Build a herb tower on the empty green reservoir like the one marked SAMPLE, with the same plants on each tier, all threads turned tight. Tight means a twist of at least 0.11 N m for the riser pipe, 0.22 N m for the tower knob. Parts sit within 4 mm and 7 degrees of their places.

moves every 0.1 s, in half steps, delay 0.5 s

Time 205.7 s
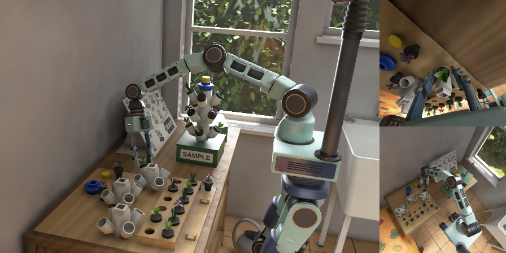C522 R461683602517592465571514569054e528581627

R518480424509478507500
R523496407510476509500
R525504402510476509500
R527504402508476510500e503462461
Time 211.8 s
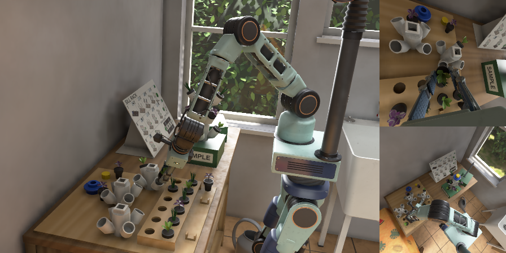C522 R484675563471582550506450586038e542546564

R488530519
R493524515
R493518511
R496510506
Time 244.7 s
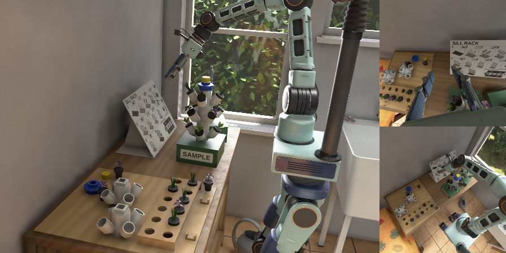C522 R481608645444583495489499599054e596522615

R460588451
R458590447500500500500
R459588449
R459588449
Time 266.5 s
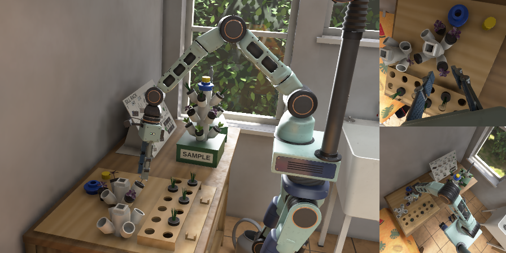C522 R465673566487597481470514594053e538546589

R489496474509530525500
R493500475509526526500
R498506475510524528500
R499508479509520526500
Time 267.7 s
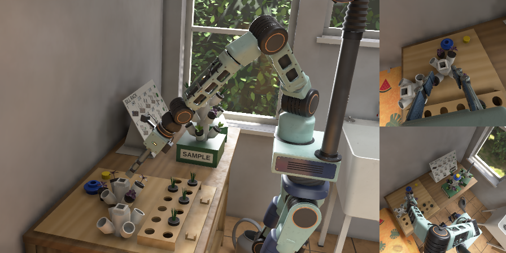C522 R459665551445583513523500597053e558545539

R473546507
R472542505
R477532506500500500500
R485522505
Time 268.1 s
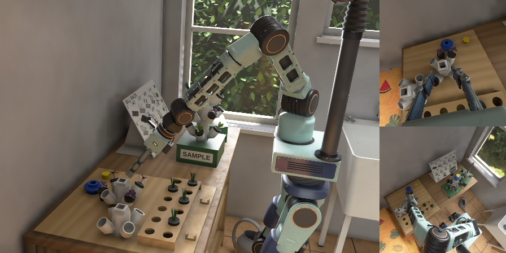C522 R459665551444582513523500597053e559545539

R492512501
hold
hold
R503498501500500500460
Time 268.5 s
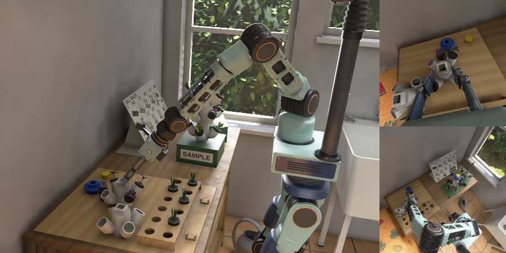C522 R453674553445582514523500597053e551552538

R500498500500500500460
R500500500500500500460
R500502500500500500460
hold
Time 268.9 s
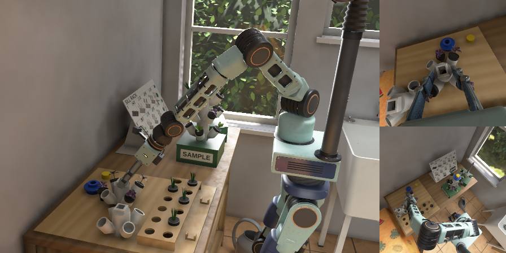C522 R451677553445582514523499597053e549554538

hold
hold
hold
R500472500
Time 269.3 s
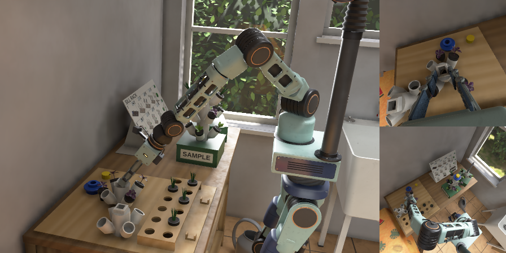C522 R451676553444582514523500597035e549554538

R501442502
R499418504500500500500
R502414512
R504416528
R509420550500498500500
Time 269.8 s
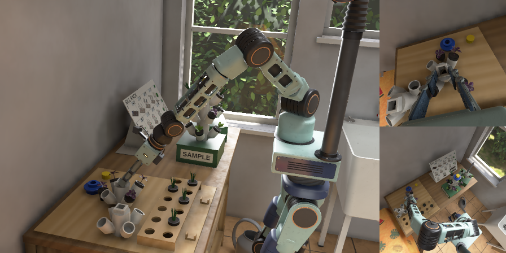C522 R451676553445582514523499597035e549554538

R513426568500496500500
R514430578500496500500
R514432584500496500500
R515434586500496500500
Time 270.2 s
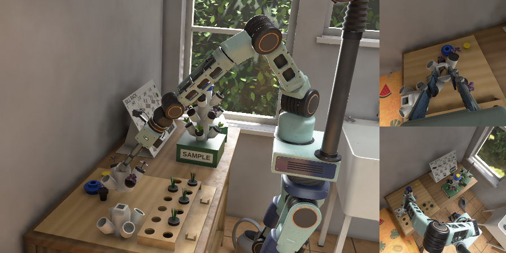C522 R452659555445582514523499597035e555545543

R515436586500496500500
R514434584500496500500
R517434585501496502500
R517434585501496502500
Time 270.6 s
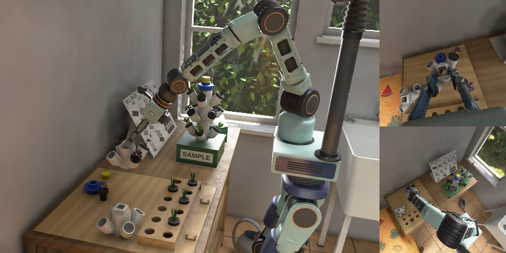C522 R455644570445583512521499598035e562533557

R517434585500496500500
R513432586500496500500
R514434584500494500500
R515432586
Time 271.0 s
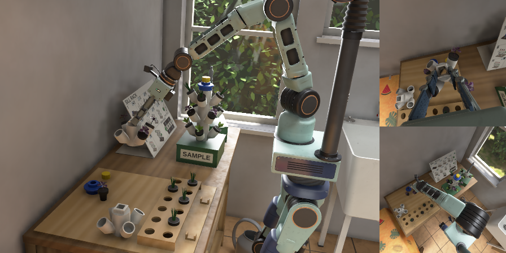C522 R458629589444583510517500599035e569525574

R517436585503496501500
R518438587503496501500
R522440588500496500500
R527442590500496500500
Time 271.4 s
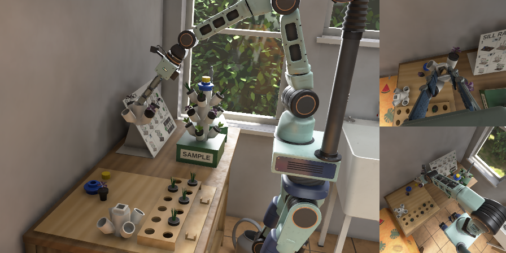C522 R462615607444583507514500599035e578521585

R533448590501496502500
R540454590501496502500
R546460590502496499500
R550466589502496499500
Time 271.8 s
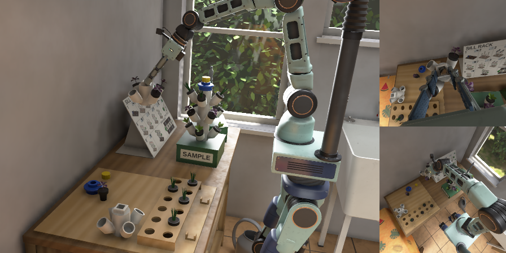C522 R465603623444582506510500599035e583520590

R556472588500496500500
R562478588501496502500
R566484587501496502500
R569488584500496500500
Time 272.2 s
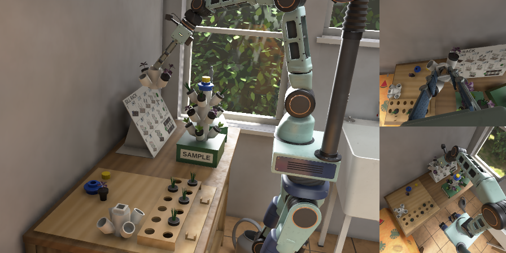C522 R473590645443582503506501600035e585519594

R569490584502496499500
R569492584502496499500
R571492583e481512536
R571492583500498500500
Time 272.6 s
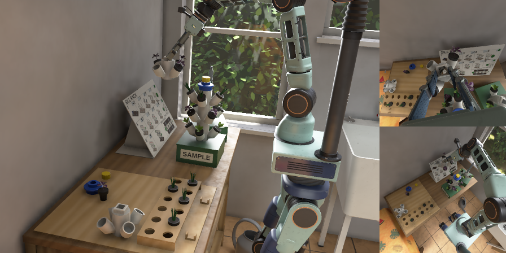C522 R486584665443582501502500600035e585520598

R569492582500496500500
R569492584502496499500
R569490584502496499500
R568490580500496500500
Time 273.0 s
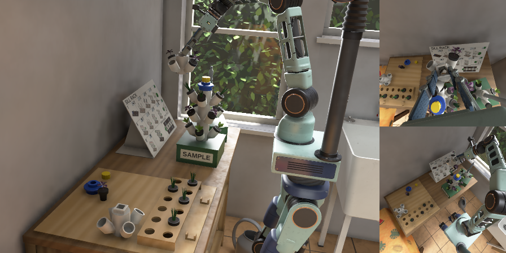C522 R501582683443582499499500600035e583522605

R558494569501498502500
R546496554501498502500
R524496528
hold
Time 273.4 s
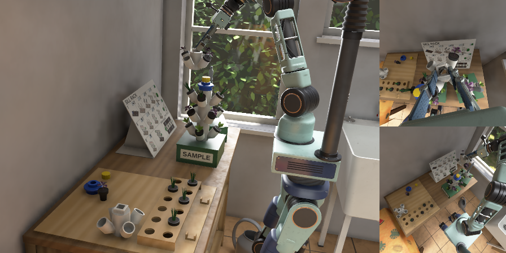C522 R517581701443582497496500600035e580526616

R499498498
hold
hold
R500500500
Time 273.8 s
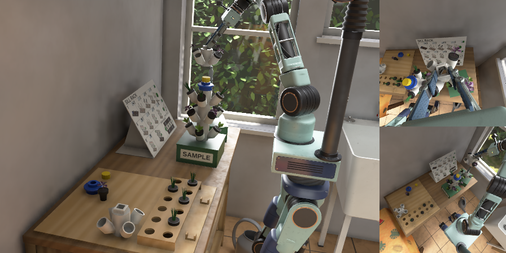C522 R528579714443582495493501600035e580532630

hold
hold
R514500529
R527500558
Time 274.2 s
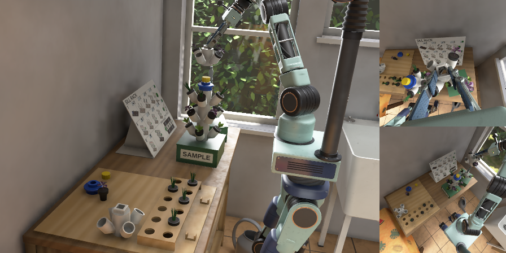C522 R529579715443582496493500600035e580533631

R534510575501500502500
R532520569
R521530541
R507540514
R500546500
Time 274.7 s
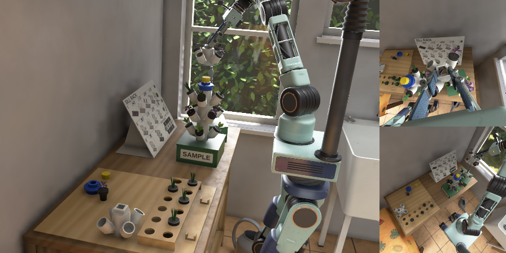C522 R530579718443582496493500600035e580534634

R499550498
R502562499
R500570500500500500500e485500494
R500574500e485504499
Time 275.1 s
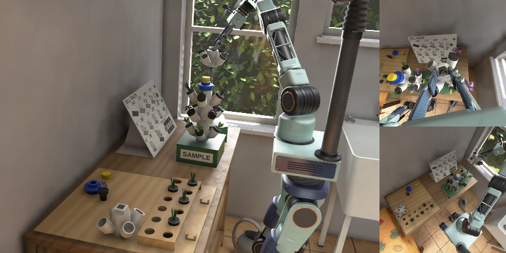C522 R536585731442582496493500600035e583545648

R500574500e488506502
R502574499
R502574499
R500574500
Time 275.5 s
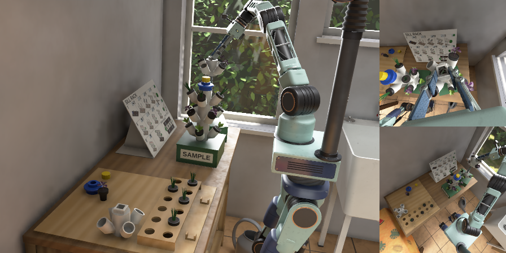C522 R536597730442581496493500600035e582543646

R500572500
R501568497
R502554499
R500532500
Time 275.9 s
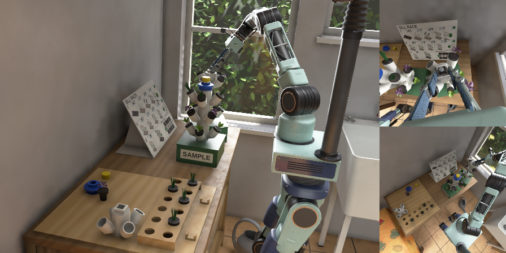C522 R536614731442581496493500600035e579545646

hold
hold
hold
hold
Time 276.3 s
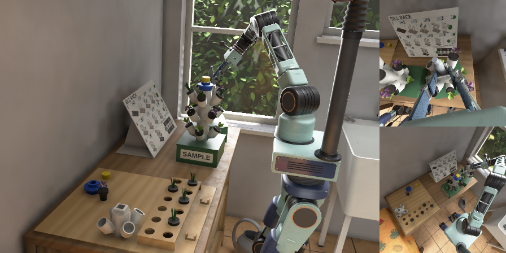C522 R536629731442581496493500600035e578548649

hold
hold
R502500499
R502504499500498500500
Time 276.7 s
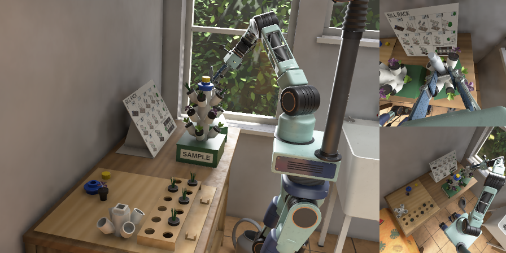C522 R535632731442581496493500600035e577549650

R502508499
R500510500
R500510500
R500510500
R502510499
R502510499
R500508500
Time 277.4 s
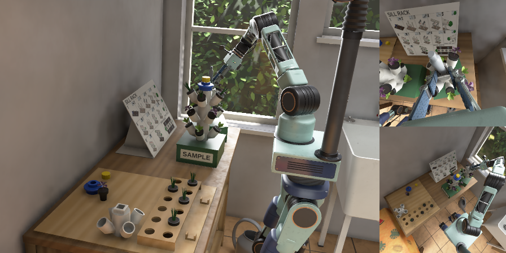C522 R536633731442582496492500600035e577549650

hold
R500500500
hold
hold
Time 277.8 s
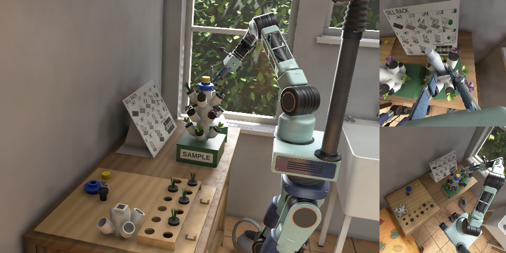C522 R536635731442582496492500600035e577550651

hold
hold
hold
R500500500500500500519
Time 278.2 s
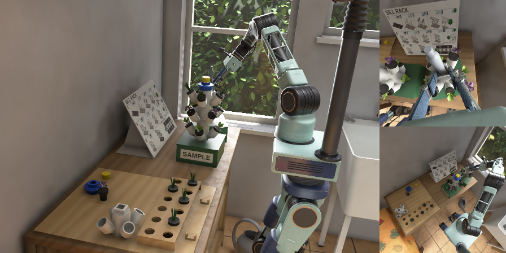C522 R536636731442581496492500600035e577550651

hold
hold
hold
hold
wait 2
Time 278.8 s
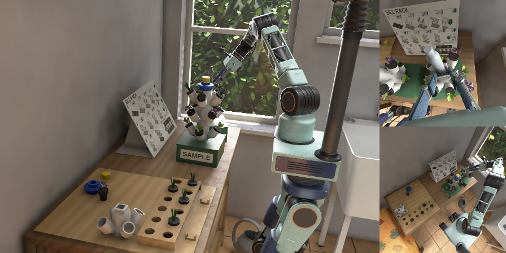C522 R536636731442581496492500600037e577550651

hold
R517478500
R532452502
R539432501
R532422501500498500500
R516410497500494500500
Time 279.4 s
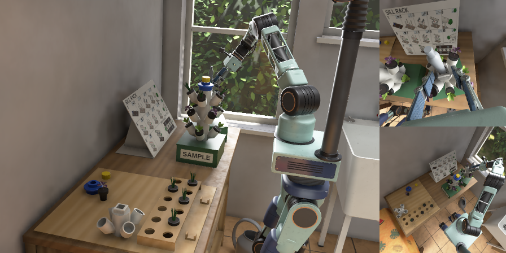C522 R536636731442581496492500600054e577550651

R499400490500494500500
R479404471500492500500
R463414449498490501500
R452434430498490501500
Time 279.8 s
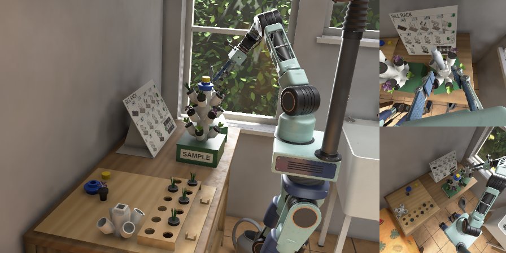C522 R541627731442581496493500600054e581547649

R446454417500490500500e483458438
R441470410500490500500
R440480406500490500500
R440490406498490501500
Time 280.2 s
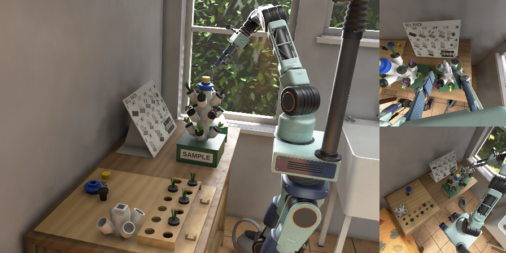C522 R541604726443582493487499599054e583542645

R440496406497490499500
R440500406499490498500
R441504404500492500500
R441508404500492500500
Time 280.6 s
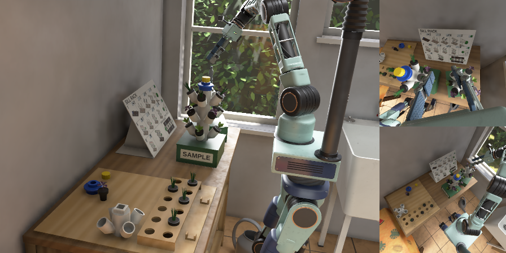C522 R529595708443582489480499598054e581533631

R442512406500490500500
R441516408498490501500
R442520406498492501500
R443526408500492500500
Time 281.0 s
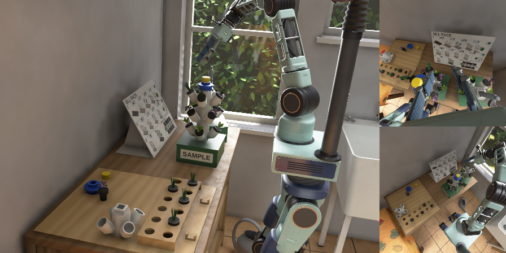C522 R517594691444582485474500597054e581526617

R443532410500492500500
R445536413500492500500
R445540413500490500500
R446546413498490501500
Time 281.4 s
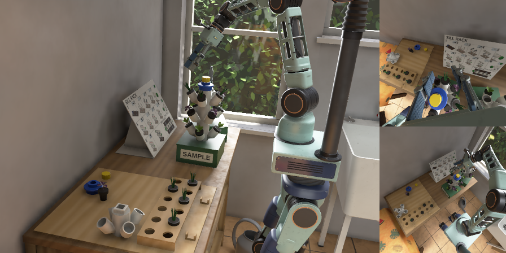C522 R503598667445582481467500595054e584522607

R448552418498492501500
R448556418500492500500
R450558422500492500500
R452562423500492500500
